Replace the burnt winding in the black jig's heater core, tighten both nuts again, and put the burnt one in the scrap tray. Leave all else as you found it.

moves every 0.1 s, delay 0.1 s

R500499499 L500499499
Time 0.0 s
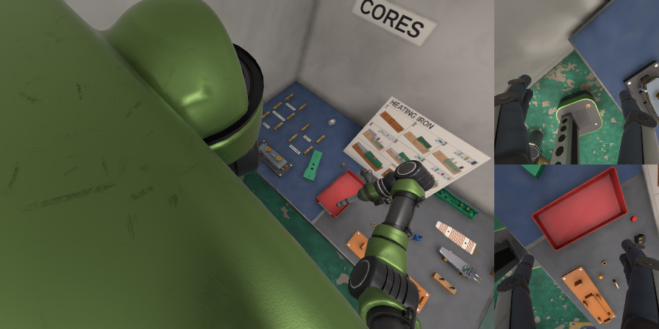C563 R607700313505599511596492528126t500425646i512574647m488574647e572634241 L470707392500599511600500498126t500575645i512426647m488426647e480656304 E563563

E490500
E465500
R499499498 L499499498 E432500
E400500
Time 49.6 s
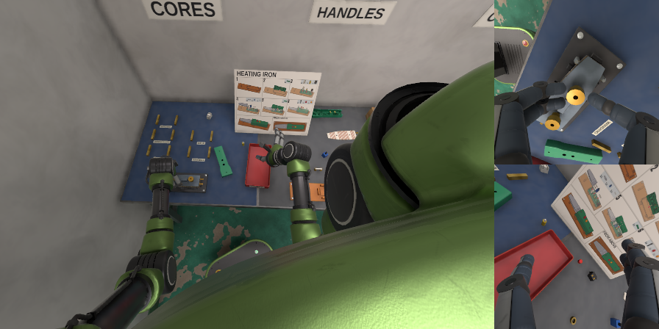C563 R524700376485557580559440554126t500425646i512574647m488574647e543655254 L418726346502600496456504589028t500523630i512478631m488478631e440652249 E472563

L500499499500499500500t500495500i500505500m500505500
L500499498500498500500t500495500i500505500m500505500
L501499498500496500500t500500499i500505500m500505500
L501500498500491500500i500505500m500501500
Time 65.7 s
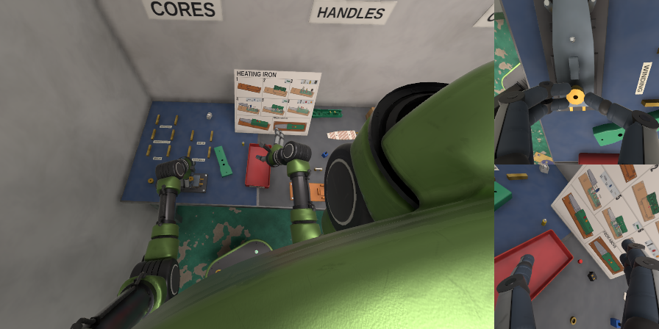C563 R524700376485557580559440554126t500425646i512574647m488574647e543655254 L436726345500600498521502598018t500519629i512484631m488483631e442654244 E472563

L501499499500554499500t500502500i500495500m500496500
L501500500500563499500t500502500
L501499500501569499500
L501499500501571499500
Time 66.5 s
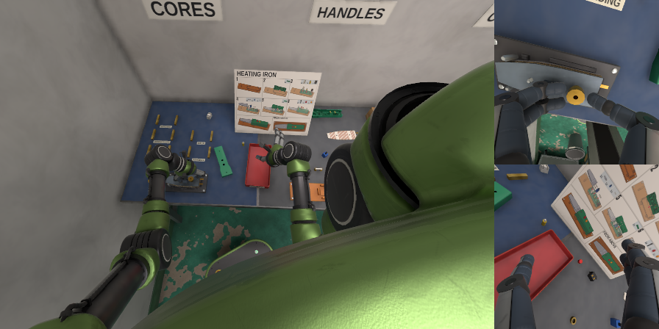C563 R524700375485558580559440554126t500425646i512574647m488574647e543655253 L436726345498600500600502499028t500523629i512478631m488478631e436646263 E472563

L500499498499571500500
L501498498499571500500
L500498498500571500500
L500498498499571500500
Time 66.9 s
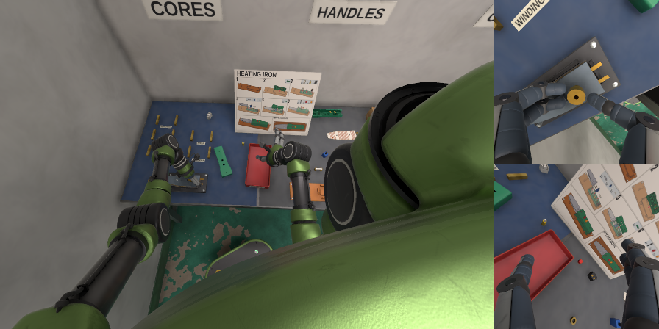C563 R524700375485558580559440554126t500425646i512574647m488574647e543655253 L436726344499600502567502425028t500523629i512478631m488478631e437636278 E472563

L500499498499571500500
L500498498499571500500
L500499498500571500500
L499499498500571500500
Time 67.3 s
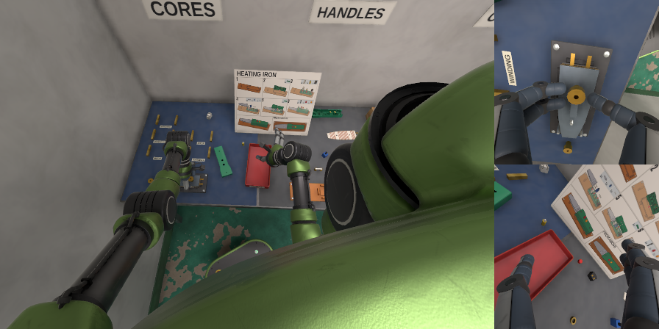C563 R524700375485557580559440554126t500425646i512574647m488574647e543655253 L436726344501600502489502401028t500523629i512478631m488478631e442632283 E472563

L499499498500571501500
L499499499500571501500
L499499499500571501500
L499499499500571501500
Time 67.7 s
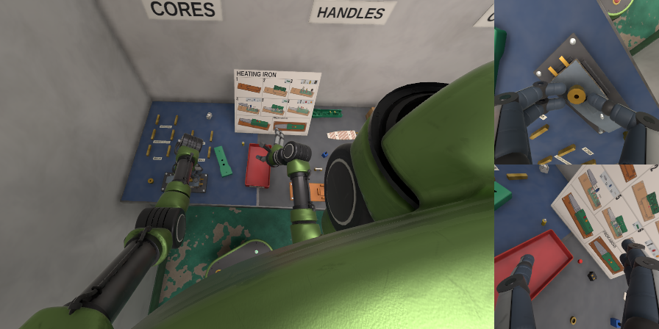C563 R524700375485557580559440554126t500425646i512574647m488574647e542655253 L436726345502600501419502441028t500523629i512478631m488478631e447640273 E472563

L499499499501571501500
L499499499501571500500
L499499499501571500500
L500499499501570500500
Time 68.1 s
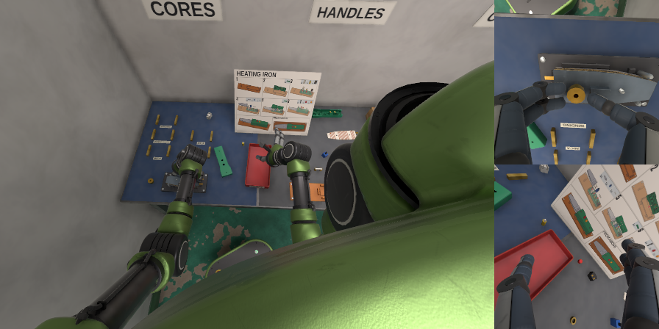C563 R524700375485557580559440554126t500425646i512574647m488574647e542655253 L435726345502600499402503520028t500523629i512478631m488478631e447649258 E472563

L500499499501567500500
L500500499502564500500
L499499499502548500500
L499499500502528501500
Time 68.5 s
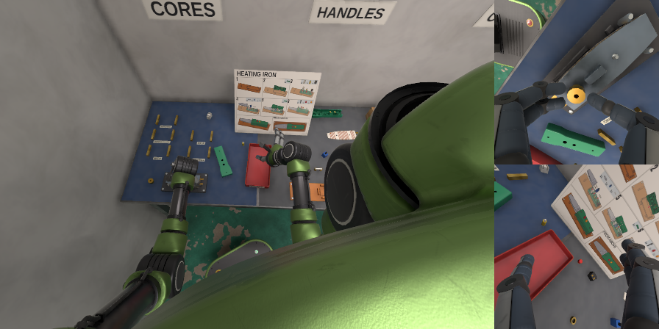C563 R524700376485557580559440554126t500425646i512574647m488574647e543655254 L436726345502600497446503584028t500523629i512478631m488478631e445653247 E472563

hold
hold
hold
hold
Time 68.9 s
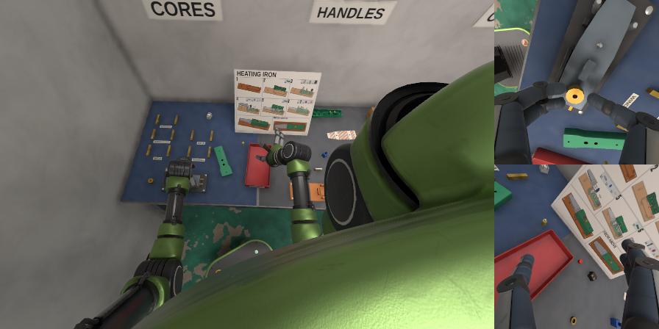C563 R524700376485557580559440554126t500425646i512574647m488574647e543655254 L435726345500600499469501595028t500523629i512478631m488478631e444654244 E472563

L500501498t500495501i500505500m500505500
L500501498500499499500
L501501498t500495500i500505500m500505500
L501500498500498499500t500495500i500505500m500505500
L501500498500496500500t500500499i500505500m500505500
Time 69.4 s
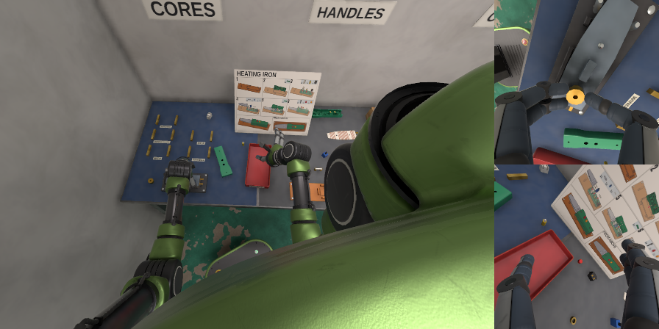C563 R524700376485557580559440554126t500425646i512574647m488574647e543655254 L436726345501600499468502595020t500519630i512482631m488482631e444654244 E472563

L500500497500491500500i500501500m500502500
L501500497500477500500t500496498i500502499m500501499
L500500498500462500500t500492497i500503498m500502498
L500500499499447500500t500490495i500504497m500504497
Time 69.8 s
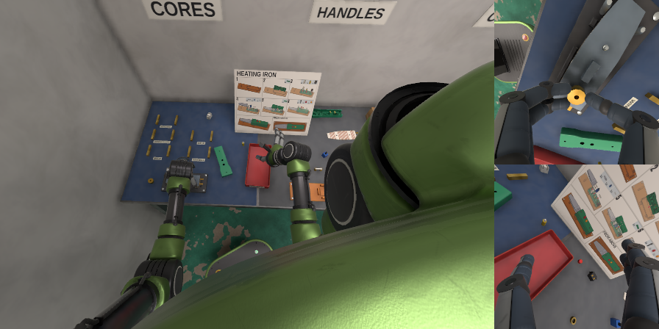C563 R524700376485557580559440554126t500425646i512574647m488574647e543655254 L436726345501600499458502591018t500520630i512485631m488485631e445654245 E472563

L500500499499437501500
L500499499500431501500t500492496
L500499499500429501500i500504498
L500499499500428501500
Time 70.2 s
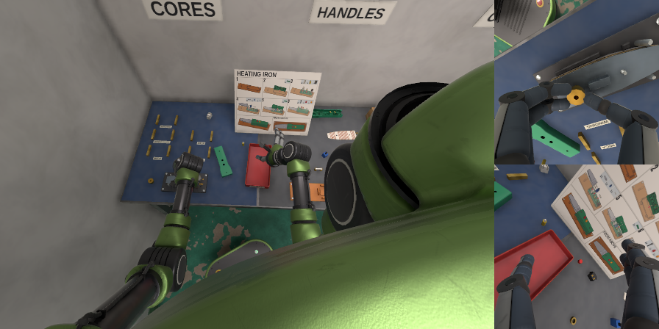C563 R524700375485558580559440554126t500425646i512574647m488574647e543655253 L436726345503600499411503545016t500518629i512485630m488485630e447651253 E472563

L500499499499428501500
L500498499499429501500
L501498499498429501500
L501498499498429500500
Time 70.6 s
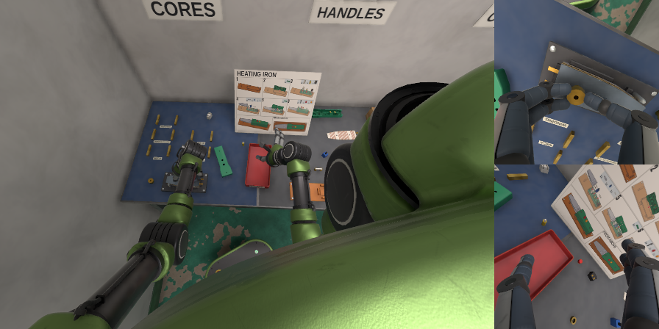C563 R524700376485557580559440554126t500425646i512574647m488574647e543655254 L436726345503600502407503464016t500518629i512485630m488485630e447644268 E472563

L501498499498428500500
L500498498499428500500
L500498498499428500500
L500498499499429500500
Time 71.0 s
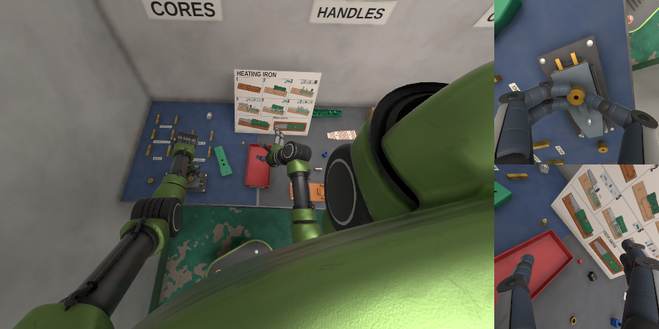C563 R524700375485557580559440554126t500425646i512574647m488574647e543655253 L436726345501600502464502407016t500518629i512485630m488485630e444634281 E472563

L500498499499429499500
L500498499499428499500
L500498499500428499500
L500498499500428499500
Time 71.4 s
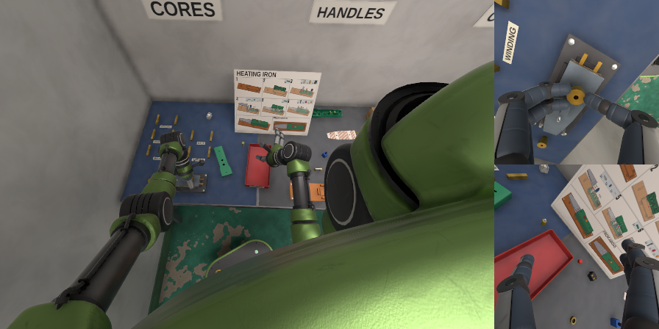C563 R524700375485557580559440554126t500425646i512574647m488574647e542655253 L436726344498600502544502410016t500518629i512484630m488484630e438633282 E472563

L500498500500428499500
L500498500500428498500
L500498500501428498500
L500498499501429499500
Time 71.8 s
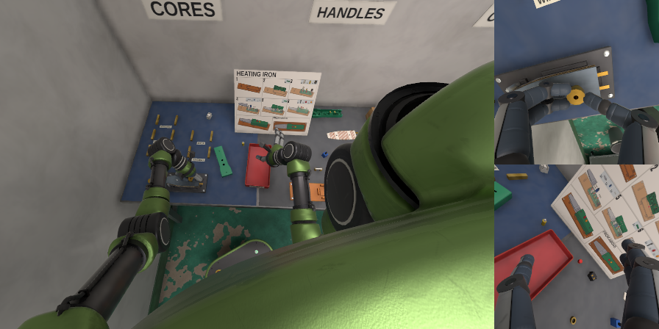C563 R524700375485557580559440554126t500425646i512574647m488574647e543655253 L436726345497600500596502473016t500518629i512484630m488484630e436642269 E472563

L499498499501428499500
L499498499501428499500
L499498499501429500500
L500499499502432500500
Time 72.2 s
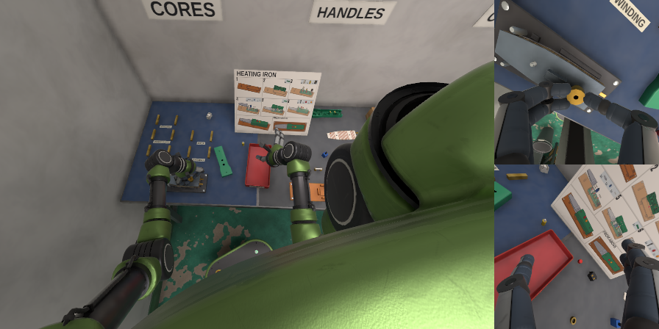C563 R524700375485558580559440554126t500425646i512574647m488574647e543655253 L436726344498600497585503553016t500518629i512484630m488485630e438650254 E472563

L500499499502435500500
L500499499503451500500
L500499499502472500500
L500499499502489500500
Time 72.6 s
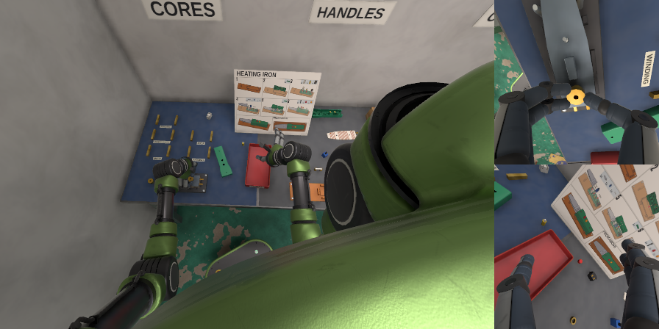C563 R524700375485558580559440554126t500425646i512574647m488574647e542655253 L436726344500600497526503596016t500518629i512485630m488485630e442653245 E472563

hold
L500499499501499500500
hold
hold
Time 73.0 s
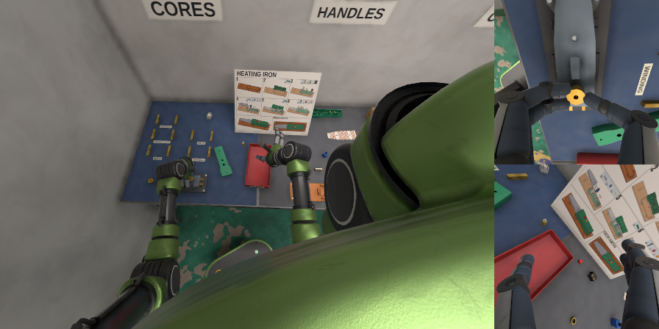C563 R524700375485558580559440554126t500425646i512574647m488574647e543655253 L436726345500600498517502599016t500518629i512484630m488485630e443654244 E472563

Lt500495498i500503499m500503499
L500498499500501500500t500499500i500501500m500501500
L500498499500504500500t500501500i500499500m500499500
L500498499500510500500t500502500i500497500m500497500
L500499499500523500500t500503500i500496500m500496500
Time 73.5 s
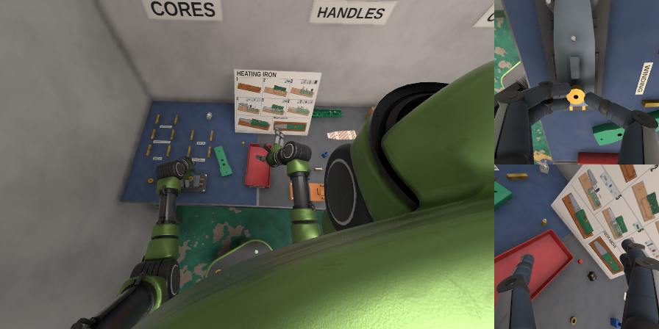C563 R524700375485557580559440554126t500425646i512574647m488574647e543655253 L436726345500600498519502598018t500519630i512484631m488484630e442654244 E472563

L500499499500538500500t500504500i500496500m500496500
L500499500501553500500t500503499
L500499500501563499500i500498500m500498500
L501499500501569499500i500498500m500498500
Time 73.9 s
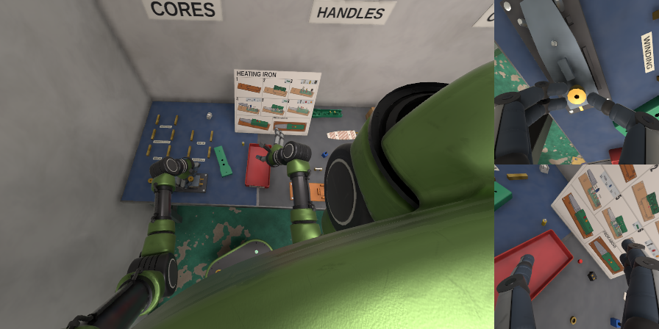C563 R524700376485557580559440554126t500425646i512574647m488574647e543655254 L436726345499600498560503580026t500523629i512480631m488480630e441653247 E472563

L501498500501571499500
L501498500501571499500
L500498499500571499500
L500498499500571499500t500500501
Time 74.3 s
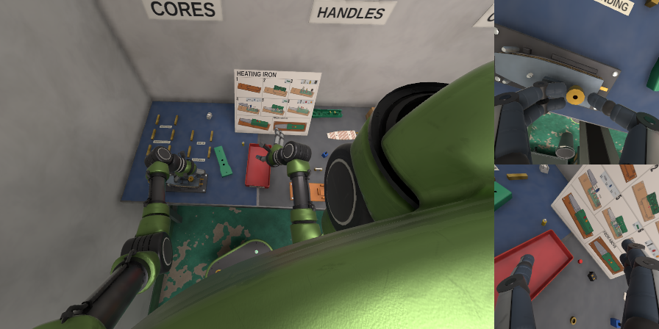C563 R524700376485558580559440554126t500425646i512574647m488574647e543655254 L436726345498600500600502510028t500523629i512478631m488478630e437648259 E472563

L501498498500571499500
L501498498499571500500
L501499498499571500500
L500498498499571500500
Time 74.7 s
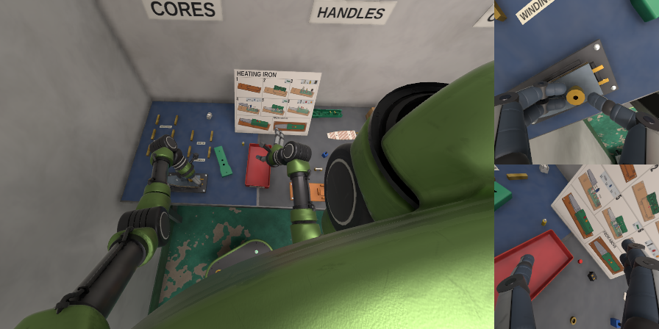C563 R524700375485558580559440554126t500425646i512574647m488574647e543655253 L436726344499600502574502433028t500523630i512478631m488478630e436639274 E472563

L500498498500571500500
L500498498500571500500
L500499498500571500500
L499499498500571500500
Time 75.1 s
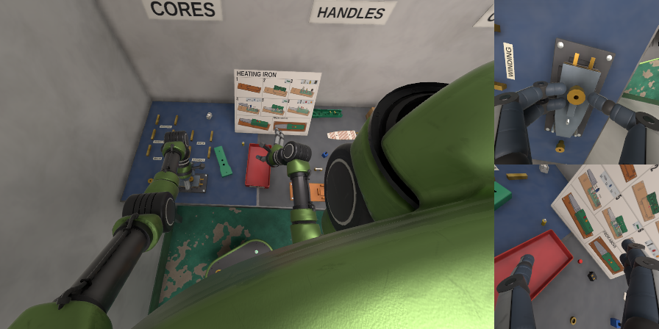C563 R524700375485558580559440554126t500425646i512574647m488574647e543655253 L436726344501600502500502400028t500523630i512478631m488478630e440633282 E472563

L499499498500571501500
L499499498500571501500
L499499499500571501500
L499499499500571501500
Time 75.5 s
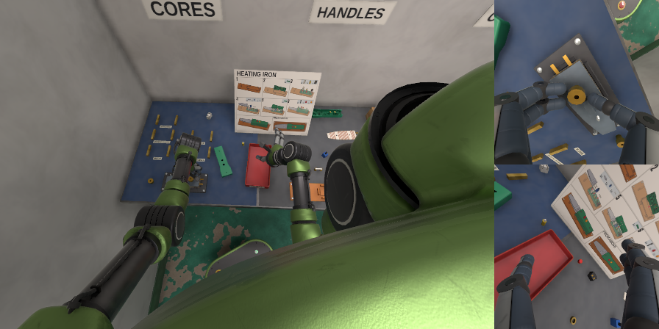C563 R524700375485557580559440554126t500425646i512574647m488574647e542655253 L436726344502600502426503433028t500523630i512478631m488478630e446638276 E472563

L499499499500571501500
L500499498500571501500
L499499499501571501500
L499499499501571500500
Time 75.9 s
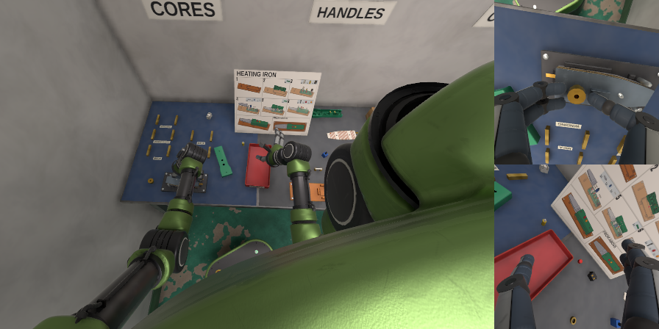C563 R524700375485557580559440554126t500425646i512574647m488574647e542655253 L436726345503600499401503510028t500523630i512478631m488478630e447647262 E472563

L499499499501570500500
L500499499501567500500
L500500499502564500500
L500500500502548500500
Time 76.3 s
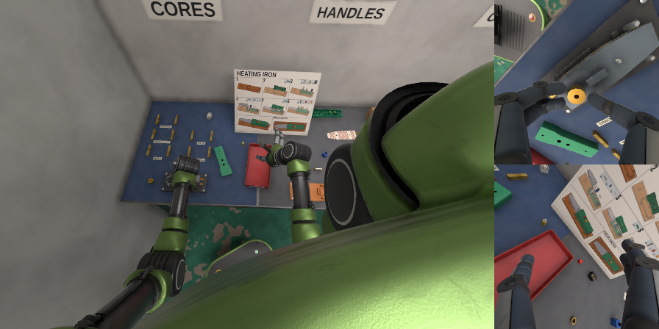C563 R524700376485557580559440554126t500425646i512574647m488574647e543655254 L436726345502600497439503579028t500523630i512478631m488478630e446652249 E472563

L499499500502528500500
hold
hold
hold
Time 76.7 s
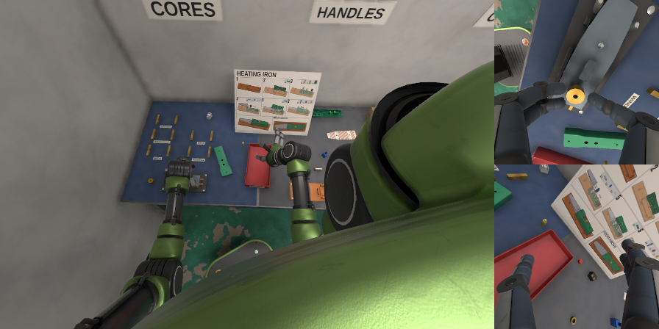C563 R524700376485557580559440554126t500425646i512574647m488574647e543655254 L436726345501600498468502595028t500523630i512478631m488478630e444654244 E472563

hold
L500500499t500495500i500505500m500505500
L500501499500499500500
Lt500494500i500505500
L500500498500498500500t500494500i500505500m500505500
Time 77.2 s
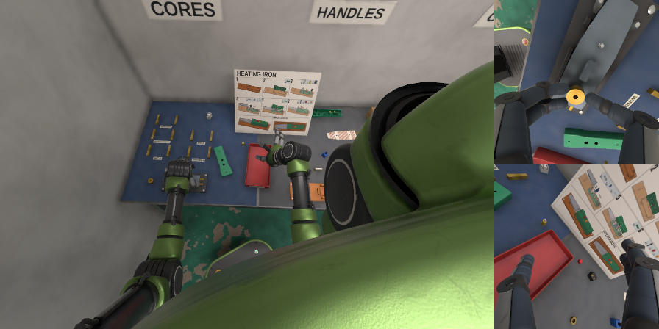C563 R524700376485557580559440554126t500425646i512574647m488574647e543655254 L436726345501600498468502595021t500519630i512482631m488482630e444654244 E472563

L501500498500496500500t500500499i500502500m500505501
L501500497500491500500t500499499i500501499m500500501
L501500497500478500500t500496497i500502498m500501498
L500500498500462500500t500492497i500504498m500502498
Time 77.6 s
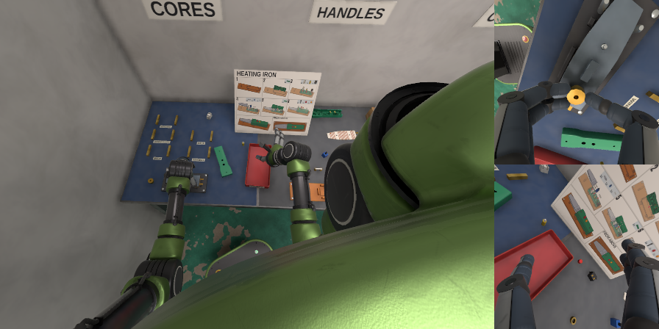C563 R524700376485557580559440554126t500425646i512574647m488574647e543655254 L436726345501600498462502592018t500519630i512483631m488484631e444654244 E472563

L500500498500447500500m500503498
L500499499500436501500t500492496
L500499498500431501500t500492496m500503499
L500499498500429501500i500504498m500503498
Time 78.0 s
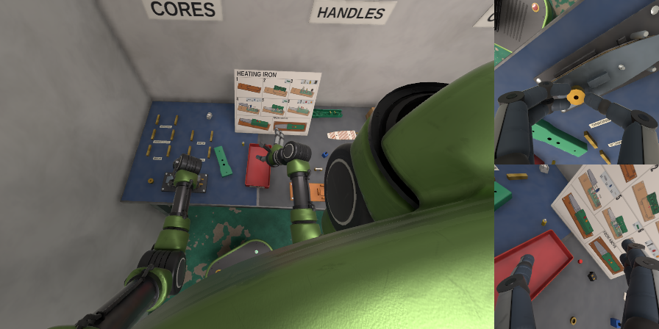C563 R524700375485558580559440554126t500425646i512574647m488574647e543655253 L436726345503600499416503554016t500518630i512484630m488485630e446652250 E472563

L500499498499428501500
L501499498499428501500t500492496
L501499499499428501500
L501498499499429501500
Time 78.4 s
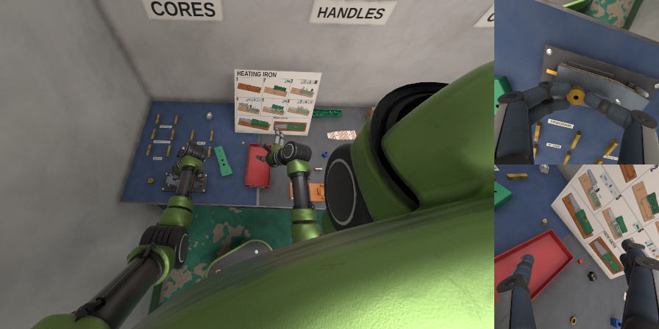C563 R524700375485557580559440554126t500425646i512574647m488574647e543655253 L436726345503600501404503474016t500518629i512484630m488485630e448646264 E472563

L500498499499429500500
L500498499499429500500
L500498499499428500500
L501498499498428500500
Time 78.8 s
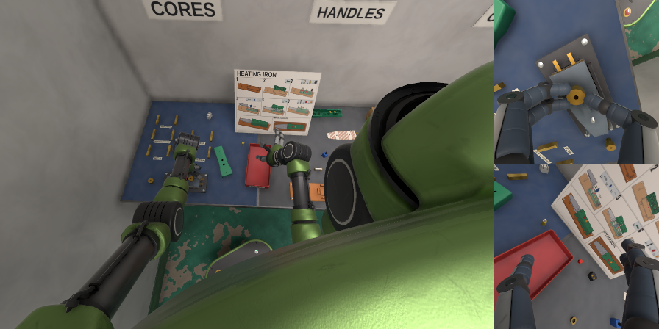C563 R524700376485557580559440554126t500425646i512574647m488574647e543655254 L436726345501600503454503411016t500518629i512484630m488485630e445637278 E472563

L501498499499428499500
L500498499499428499500
L500498499500428499500
L500498499500428499500
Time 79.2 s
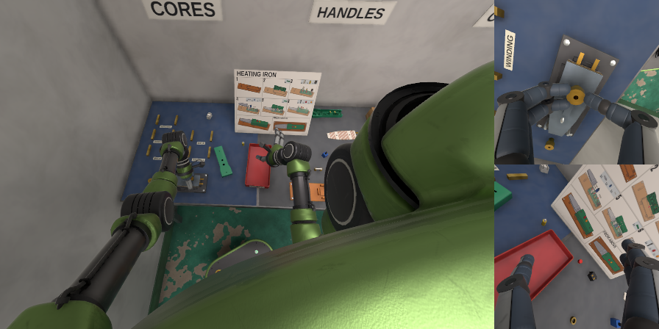C563 R524700375485557580559440554126t500425646i512574647m488574647e543655253 L436726345499600502535502406016t500518629i512484630m488485630e439632283 E472563

L500498500500428499500
L500498500500428498500
L500498500500428498500
L499498500501428499500
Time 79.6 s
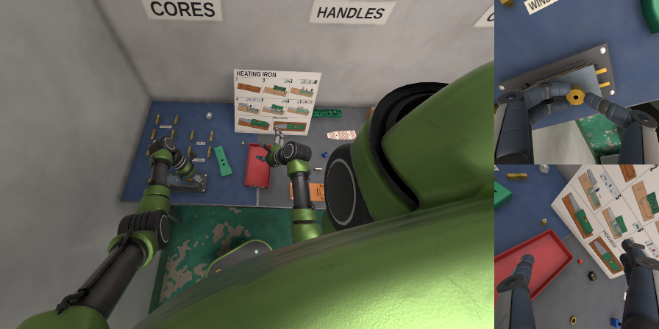C563 R524700375485557580559440554126t500425646i512574647m488574647e542655254 L436726345498600500593502463016t500518629i512484630m488485630e436640272 E472563

L499498500501428499500
L499498499501428499500
L500498499501428499500
L499498499501429499500
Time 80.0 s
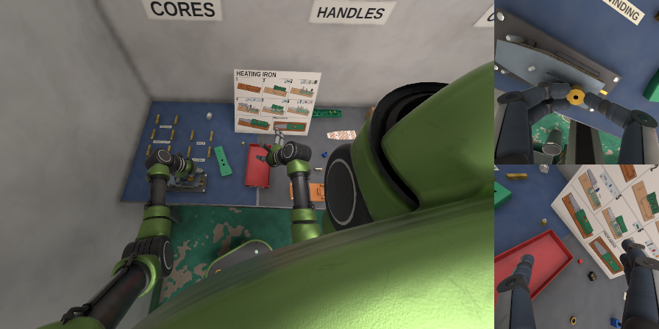C563 R524700375485558580559440554126t500425646i512574647m488574647e542655253 L436726344498600498590503544016t500518629i512484630m488485630e437649257 E472563

L499498499502431500500
L499499499502435500500
L499499499502451500500
L500499499502472500500
